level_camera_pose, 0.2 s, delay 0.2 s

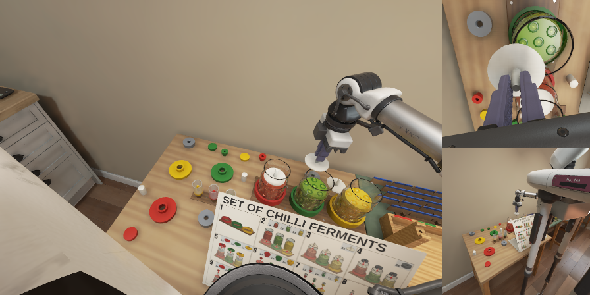R 303 443 388, 1 100 1, -13 1 -99, 11. Base. Camera 670, 0 72 69, 100 0 0
R576611347501600501487501401011 B500500500

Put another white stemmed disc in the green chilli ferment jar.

R578615336501600501487501401000
